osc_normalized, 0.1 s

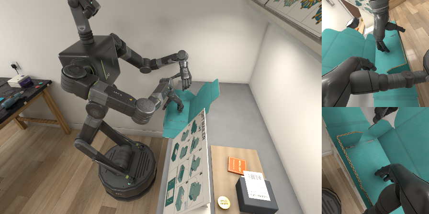R 404 84 854, -28 -15 -95, 86 40 -32, 96, tips 16 -12 123, 21 100 126, 2 105 124, -13 98 121, -28 99 105. L 465 276 917, -6 -4 -100, -32 95 -2, 71, tips 107 0 80, 21 -92 125, 4 -80 115, -12 -72 110, -23 -53 94. Base. Camera 491 -794 1606, -14 76 -64, 99 15 -4

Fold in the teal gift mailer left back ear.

[0.000, 0.000, 0.000, 0.000, 0.000, 0.000, -1.00, 0.000, 0.000, 0.000, 0.000, 0.000, 0.000, 0.000, 0.000, 0.000, 0.000, 0.000, 0.000, 0.000, 0.000, 0.000, 0.002, -0.058, -0.024, -0.089, -0.007, -0.069, -0.39, 0.019, -0.019, -0.034, 0.000, 0.000, 0.000, 0.000, -0.010, 0.008, -0.002, -0.008, 0.009, -0.001, -0.008, 0.009, 0.000, 0.000, 0.000]
